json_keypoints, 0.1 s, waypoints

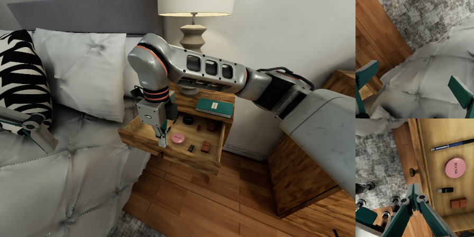R 639 -89 126, 0 -1 -100, 70 -71 1, 0. L 582 208 270, 0 0 -100, 0 100 0, 144. Camera 364 -32 453, 72 -30 -62, -38 -92 0
{"right": {"points": [638.5, -88.3, 246.2, 631.5, -81.9, 126.2, 645.6, -96.1, 126.3]}, "left": {"points": [582.4, 207.7, 389.6, 582.2, 289.8, 269.7, 582.5, 125.8, 269.5]}}

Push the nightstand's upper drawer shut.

{"right": {"points": [631.6, -53.8, 166.2, 624.0, -46.1, 46.3, 638.9, -61.1, 46.2]}, "left": {"points": [583.0, 207.1, 388.9, 582.9, 289.1, 268.9, 583.2, 125.1, 269.0]}}
